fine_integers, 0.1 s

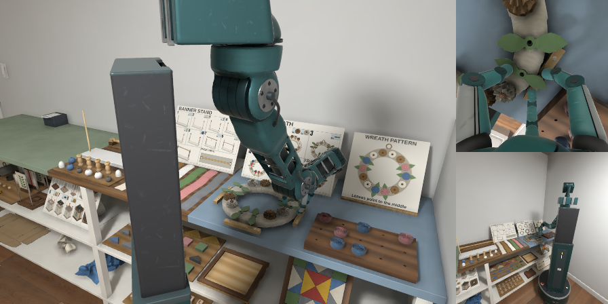R 411 319 906, -11 12 -99, 68 -72 -17, 52, tips 0 -46 153, 25 14 154, -25 14 154. Base. Camera -127 -572 1535, 27 89 -38, 96 -29 0
41077,31873,90629,-27741,-10988,853,5229,0,-4626,15264,2481,1433,15411,-2462,1421,15398,0,0,0

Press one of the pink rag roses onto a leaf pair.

41076,31878,90725,-27739,-10989,848,5220,0,-4533,15236,2718,1525,15284,-2702,1515,15272,-6,0,5
